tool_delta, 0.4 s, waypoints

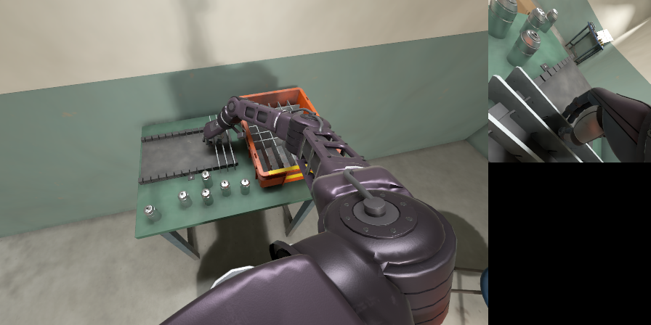R -116 603 500, -5 98 20, -97 0 -23, 14, tips 12 26 105, 20 53 106, 6 53 105, -8 34 56, -18 33 50. Base. Head -33 56. Camera 660, 0 83 56, 100 0 0

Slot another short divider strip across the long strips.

R500500502500500500490t500506500i500494500m500495500r500500499l500500500 B500500500 E501500
